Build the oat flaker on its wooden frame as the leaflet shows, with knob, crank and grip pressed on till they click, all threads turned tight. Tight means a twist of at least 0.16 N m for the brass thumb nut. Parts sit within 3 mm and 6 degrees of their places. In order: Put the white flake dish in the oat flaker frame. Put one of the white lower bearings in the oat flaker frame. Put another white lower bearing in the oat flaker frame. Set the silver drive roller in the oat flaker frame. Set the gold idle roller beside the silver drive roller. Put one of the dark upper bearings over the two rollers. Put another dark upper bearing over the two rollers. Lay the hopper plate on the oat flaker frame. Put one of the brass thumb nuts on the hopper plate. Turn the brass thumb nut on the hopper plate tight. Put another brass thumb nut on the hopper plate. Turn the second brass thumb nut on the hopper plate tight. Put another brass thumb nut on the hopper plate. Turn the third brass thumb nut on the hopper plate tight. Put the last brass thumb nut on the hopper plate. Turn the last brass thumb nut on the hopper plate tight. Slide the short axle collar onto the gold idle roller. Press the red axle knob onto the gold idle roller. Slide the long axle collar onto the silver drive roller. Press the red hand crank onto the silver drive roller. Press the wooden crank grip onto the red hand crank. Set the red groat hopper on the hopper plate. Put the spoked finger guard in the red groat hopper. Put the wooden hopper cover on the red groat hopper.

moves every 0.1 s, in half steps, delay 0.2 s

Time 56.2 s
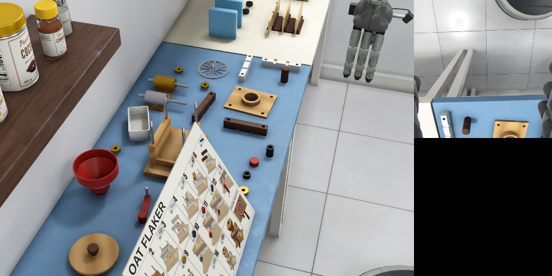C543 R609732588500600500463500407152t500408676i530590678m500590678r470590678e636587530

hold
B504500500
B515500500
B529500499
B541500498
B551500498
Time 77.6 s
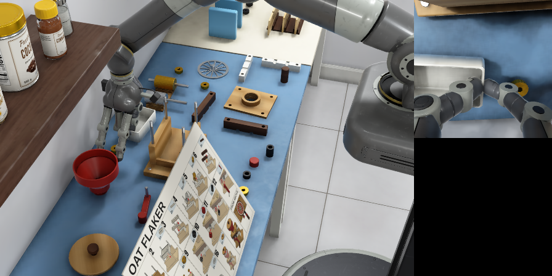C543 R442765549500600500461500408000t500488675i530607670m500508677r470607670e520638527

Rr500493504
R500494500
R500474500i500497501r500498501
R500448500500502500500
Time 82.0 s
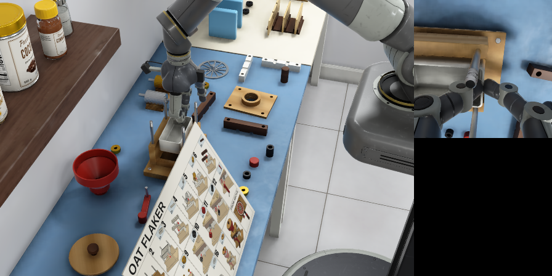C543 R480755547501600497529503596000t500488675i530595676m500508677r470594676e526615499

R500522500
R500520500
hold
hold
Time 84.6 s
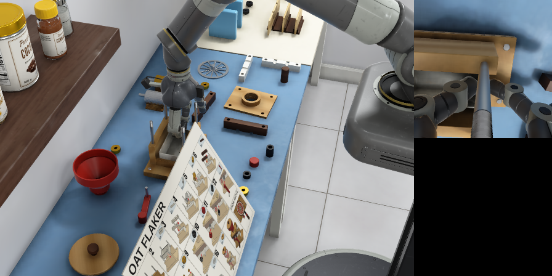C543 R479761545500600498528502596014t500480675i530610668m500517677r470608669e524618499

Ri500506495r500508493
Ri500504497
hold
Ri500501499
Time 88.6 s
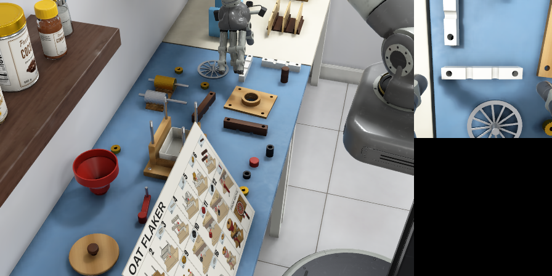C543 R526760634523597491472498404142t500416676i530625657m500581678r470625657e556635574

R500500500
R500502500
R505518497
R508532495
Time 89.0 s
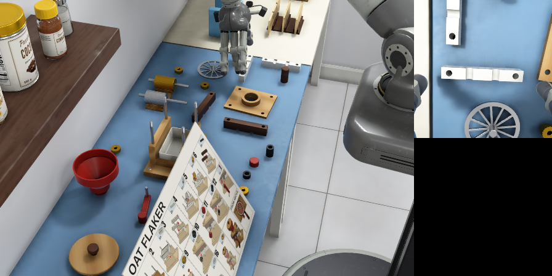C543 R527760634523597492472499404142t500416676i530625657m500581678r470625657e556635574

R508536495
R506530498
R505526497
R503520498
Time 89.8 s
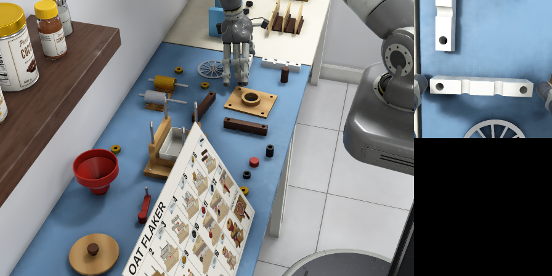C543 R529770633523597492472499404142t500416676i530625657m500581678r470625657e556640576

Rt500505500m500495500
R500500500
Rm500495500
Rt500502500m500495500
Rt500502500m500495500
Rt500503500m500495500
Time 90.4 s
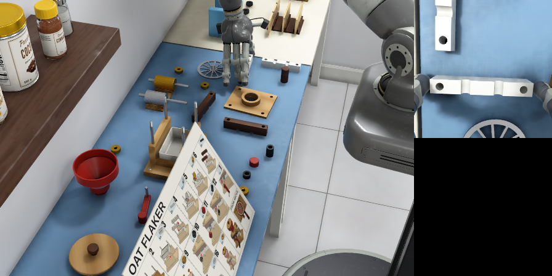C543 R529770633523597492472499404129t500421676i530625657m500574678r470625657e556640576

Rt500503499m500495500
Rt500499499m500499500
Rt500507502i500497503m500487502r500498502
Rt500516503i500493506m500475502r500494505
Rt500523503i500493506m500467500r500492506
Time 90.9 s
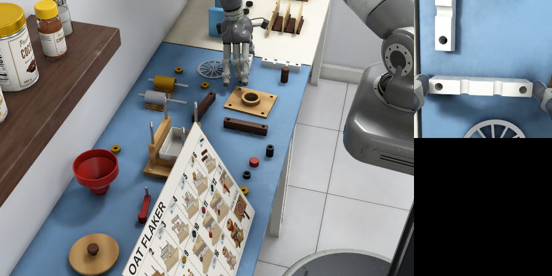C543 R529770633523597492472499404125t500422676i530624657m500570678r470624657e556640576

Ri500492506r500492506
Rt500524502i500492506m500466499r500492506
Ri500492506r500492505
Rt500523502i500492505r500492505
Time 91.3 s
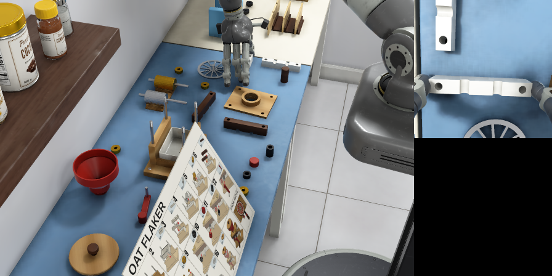C543 R529770633523597492472499404122t500424676i530614666m500569678r470614666e556640576

Ri500492505r500492505
Ri500492505r500492505
Ri500492505r500492505
Ri500494503r500491504
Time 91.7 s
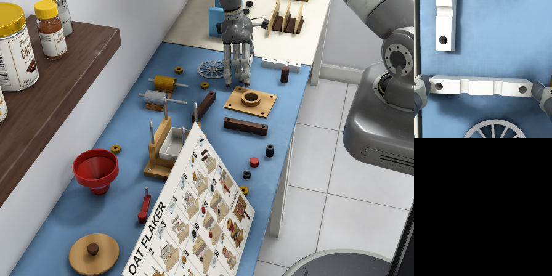C543 R529770633523597492472499404122t500424676i530605671m500569678r470605671e556640576

hold
Rr500495502
R500486500i500497501m500465499
R500462500
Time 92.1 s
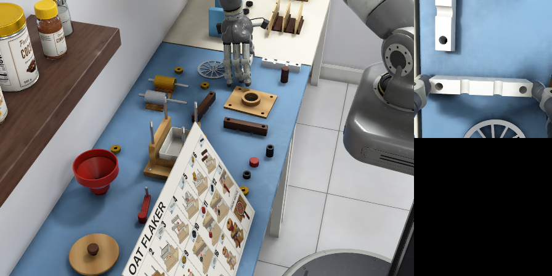C543 R529770633523597492472499404122t500424676i530599675m500569678r470596675e556640576

R497444495i500496501
R490442485
R477444467497500499500
R461450447496500498500
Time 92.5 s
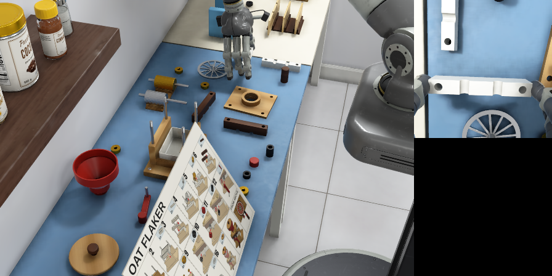C543 R528760631522597492472499404122t500424676i530594676m500569678r470595676e557632573

R449454431
R443456422496500498500
R444458420495502496500
R445458421
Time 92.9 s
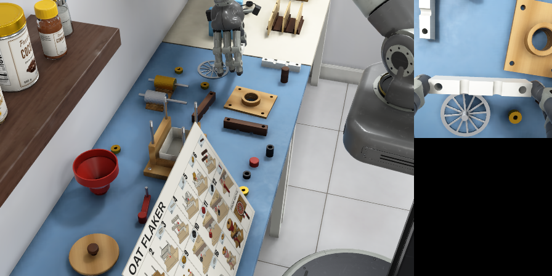C543 R517749617523597490472497404122t500424676i530594676m500569678r470595676e553623565

R445458421496500498500
R445456419
R448458419497500499500
R448458419496500500500
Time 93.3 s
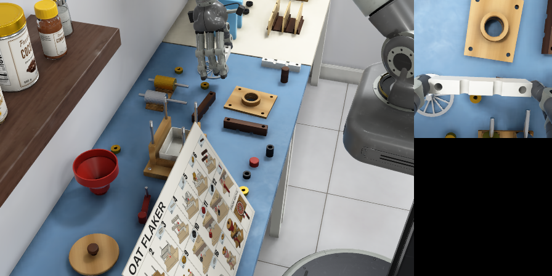C543 R505740600525596488471496404122t500424676i530594676m500569678r470595676e549616556

R447458417e484476456
R449460416e481478453
R446464416
R446468416
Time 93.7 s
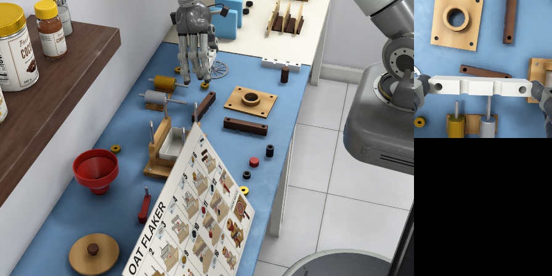C543 R494731581524596487471494404122t500424676i530594676m500569678r470595676e546610546

R446472416
R445478414501502502500
R443484411503500501500
R440490410504500500500
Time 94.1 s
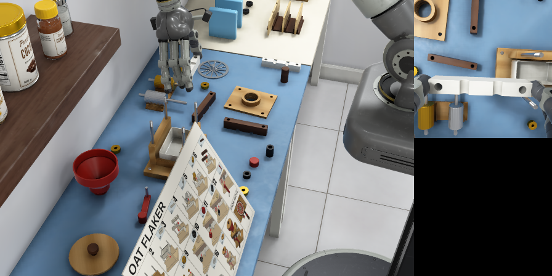C543 R482725563524596487471495405122t500424676i530594676m500569678r470595676e542607537

R442500414506500501500
R447508417
R456510431501500502500
R467510448502500503500
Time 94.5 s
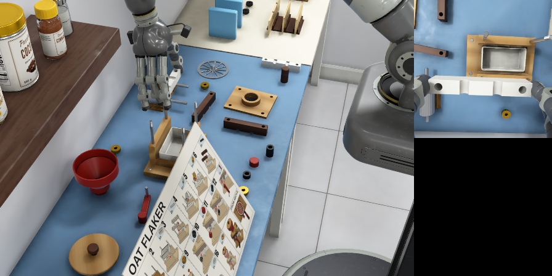C543 R469724543524597491471498404122t500424676i530594676m500569678r470595676e536609527

R481508470
R494504487
hold
hold
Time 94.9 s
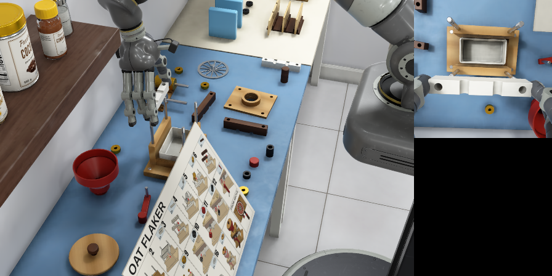C543 R464726536523597492471499404122t500424676i530594676m500569678r470595676e533611524

hold
hold
R501510497
R501522494501500497500
R501522494
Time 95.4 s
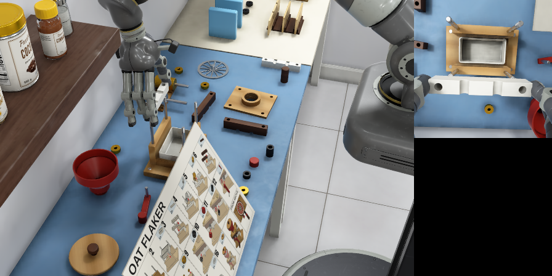C543 R464726536522597492471498404122t500424676i530594676m500569678r470595676e533611524

R499516498
hold
R501502502
hold
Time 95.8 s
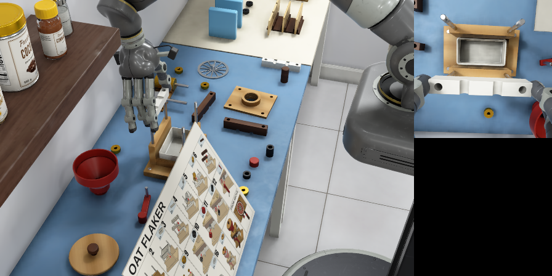C543 R464731535524597492471499404122t500424676i530594676m500569678r470595676e531614524

hold
R500508500
R500518500
R500520500
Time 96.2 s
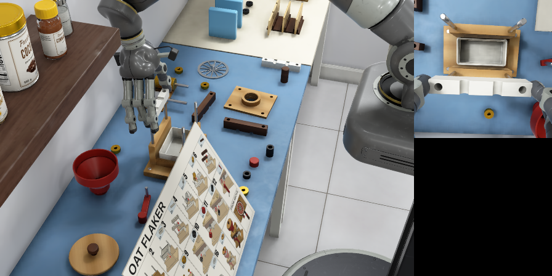C543 R464732535524597492471499404122t500424676i530594676m500569678r470595676e531614524

R500514500
R502508499
hold
hold
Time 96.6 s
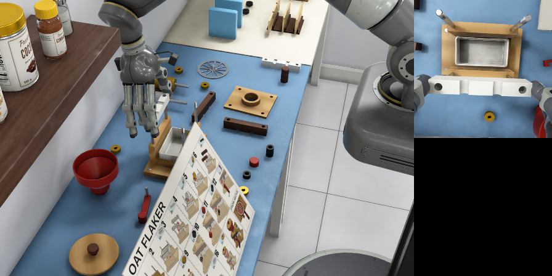C543 R464735535524597492471499404122t500424676i530594676m500569678r470595676e530616525

hold
R500522500
R500546500
R500554500
R500546500
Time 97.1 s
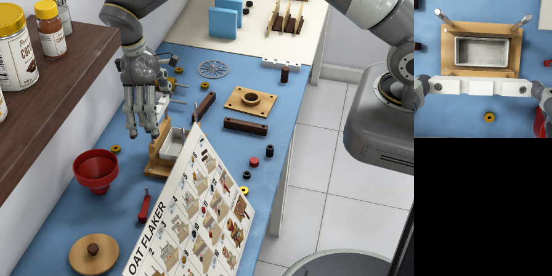C543 R465739535524597492471499404122t500424676i530594676m500569678r470595676e529618525

R500534500
R500524500t500524502m500467499
R500512500
hold
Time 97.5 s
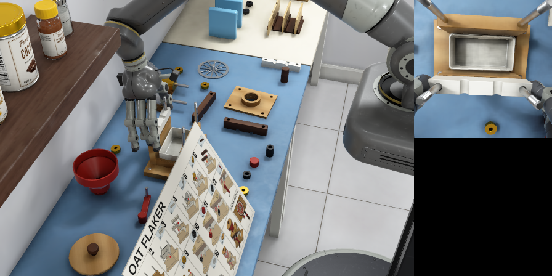C543 R464748535524597492471499404122t500424676i530594676m500569678r470595676e526623526

hold
Rt500512502m500483501
Rt500499500m500500501
Rt500498500m500501500
Rt500497500m500502500
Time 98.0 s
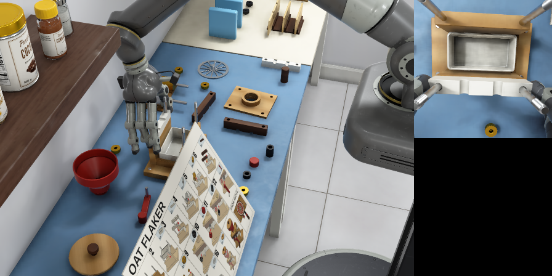C543 R464749535524597492471499404123t500424676i530594676m500569678r470595676e526623526

Rt500497500m500503500
Rt500494501i500509496m500510500r500509496
Rt500495500i500519490m500509500r500519490
Rt500499500r500520488
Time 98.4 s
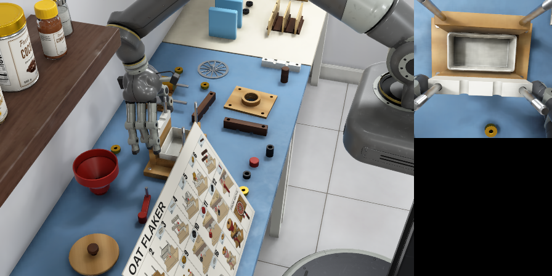C543 R464749535524597492471499404133t500418676i530596675m500575678r470597675e526623526

Ri500516489r500516489
Ri500513490r500512490
Ri500511492r500509493
hold
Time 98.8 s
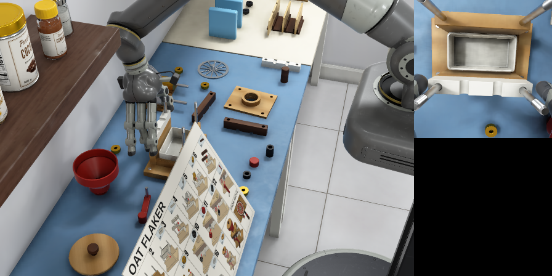C543 R464749535524597492471499404140t500417676i530615664m500580678r470617663e526623526

Ri500503498
R500486500t500499500
R500462500
R500434500r500500499
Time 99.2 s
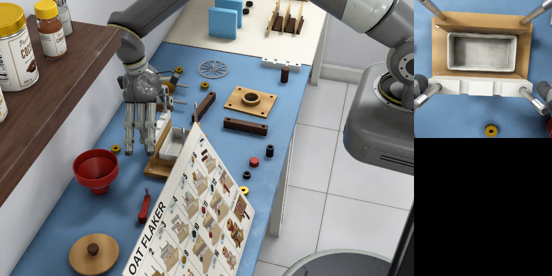C543 R464749535524597492471499404140t500417676i530625657m500581678r470624657e526622526

R501416502
R502418503502504499500i500501499r500501499
R504438507504512500500
R515460519507520500500
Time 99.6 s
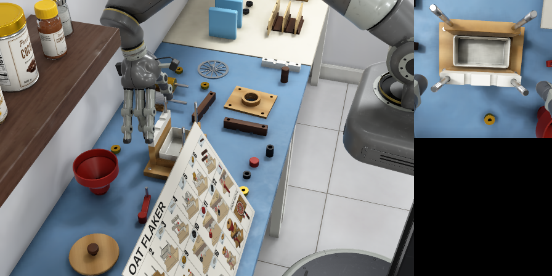C543 R464734535523597492471499404141t500416676i530624658m500581678r470624657e532613524

R529474541510528501500
R542482566508532502500
R553490580507530503500i500502498e533470514
R561496587507528503500
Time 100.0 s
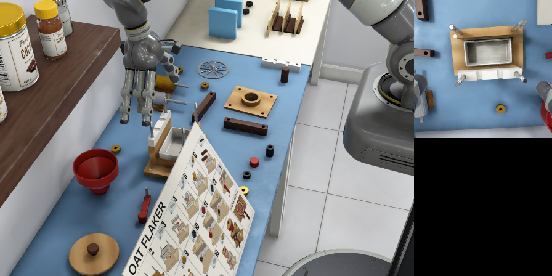C543 R470725544520598494452505413141t500416676i530623658m500581678r470625657e538606525

R562502586507528503500
R564508585508528502500
R567514586510528501500
R568520580511528502500
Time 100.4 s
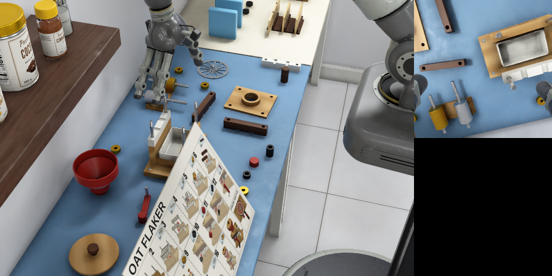C543 R482725560517598495436507424141t500416676i530623659m500581678r470625657e545601530

R571522578511528502500
R572524575511528502500
R569528575509526504500
R571532573509526504500
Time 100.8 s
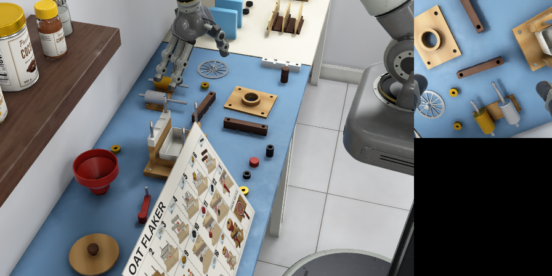C543 R497729578515599499421511440141t500416676i530623659m500581678r470625657e550599534

R572532572511528502500
R574532571511528502500
R575532569509526504500
R576532570510526505500
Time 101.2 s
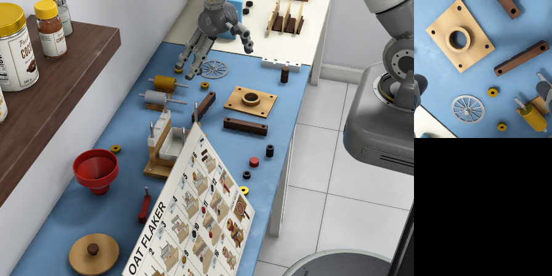C543 R513736595513599503410513459141t500416676i530623659m500581678r470625657e553600541

R576530570513528506500
R575530569513528506500
R576530567513528506500
R576530567513528506500
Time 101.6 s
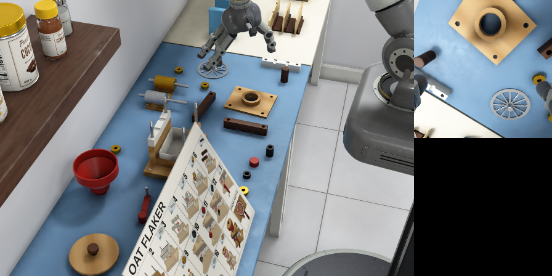C543 R530744610511599509403512481141t500416676i530623659m500581678r470625657e557602548

R578530566514528507500
R576534563514530507500
R571536559514532510500
R557538549514532510500
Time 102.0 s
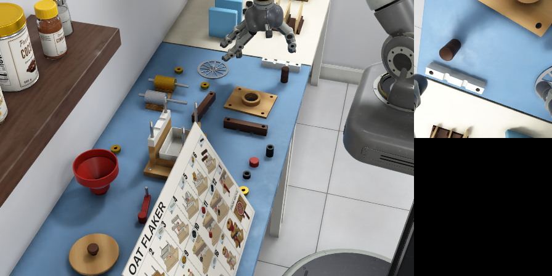C543 R547750625508598516400508504141t500416676i530623659m500581678r470625657e561606557

R537538531513528509500
R516528514509520506500
R502512503
hold
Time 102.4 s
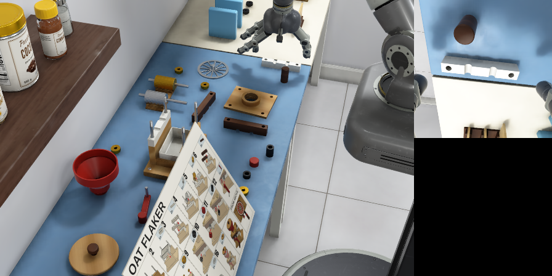C543 R557759635506597523404500527141t500416676i530623659m500581678r470625657e563611563

hold
R497500499500500500500
hold
R501510502
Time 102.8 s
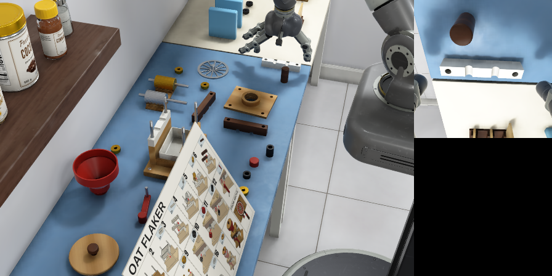C543 R557760635506597524404499528141t500416676i530623659m500581678r470625657e562611563

R502526503
R502536506
R500536504
R502528503
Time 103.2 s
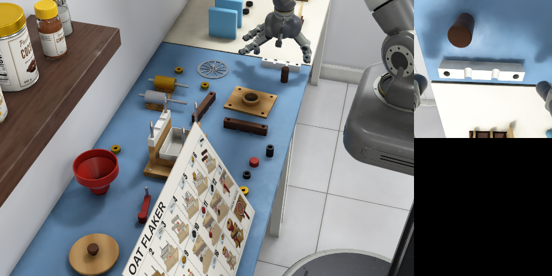C543 R557763635506597523404499529141t500416676i530623659m500581678r470625657e562615565

R503524501
R501516502
hold
hold
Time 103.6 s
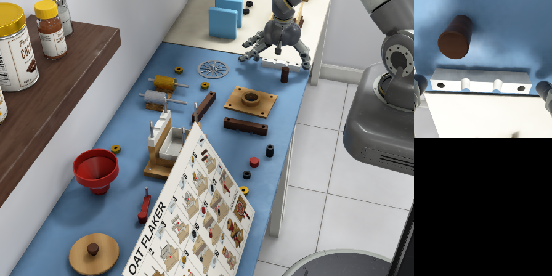C543 R558770636506597523404499529141t500416676i530623659m500581678r470625657e561619568

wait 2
Rt500505500i500502498m500495500
hold
R500500500m500496500
Rt500503500m500496500
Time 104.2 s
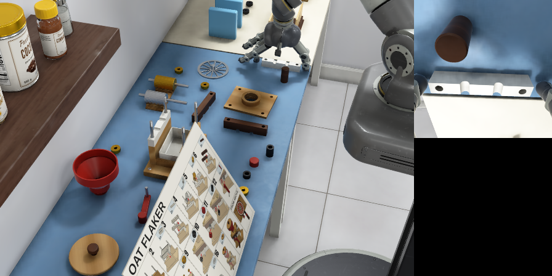C543 R558770636506597524404499529136t500419676i530622659m500578678r470625657e561619568

Rm500496500
Rt500503500m500496500
Rt500503500m500496500
Rt500499500m500501500
Rt500506501i500501499m500489501r500497502
Rt500515502i500498502m500476501r500493506
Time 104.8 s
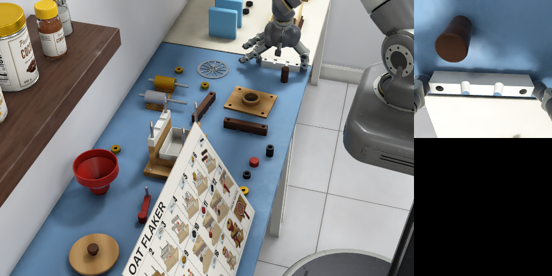C543 R558770636506597524404499529125t500423676i530622660m500572678r470624658e561619568

Rt500522502i500494505m500466500r500493506
Ri500492506r500492506
R500500500t500523502i500492506m500466500r500492506
Ri500494504r500492506
Ri500498501r500492505
